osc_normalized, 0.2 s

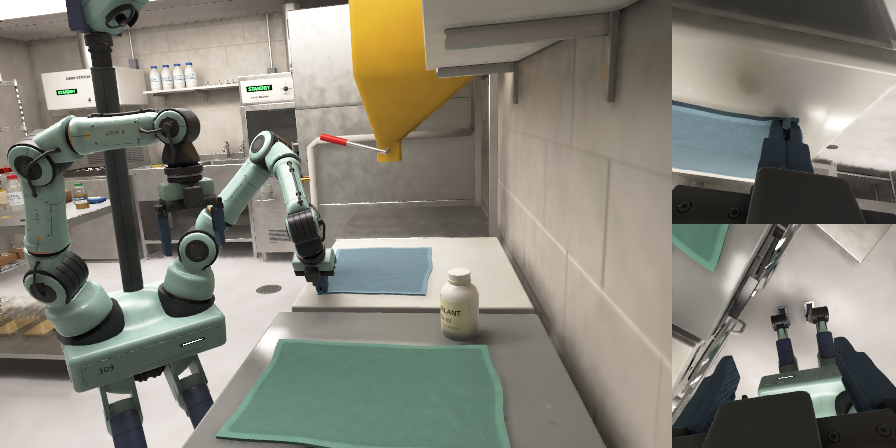R 293 48 1065, 0 0 -100, 0 -100 0, 94. L 218 376 871, -39 40 -83, -72 -70 0, 5. Camera 1209 -227 1294, -81 54 -22, 56 82 -7

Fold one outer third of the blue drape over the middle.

[0.000, 0.000, 0.000, 0.000, 0.000, 0.000, -1.00, 0.005, 0.003, 0.000, 0.000, 0.000, 0.000, 0.91]
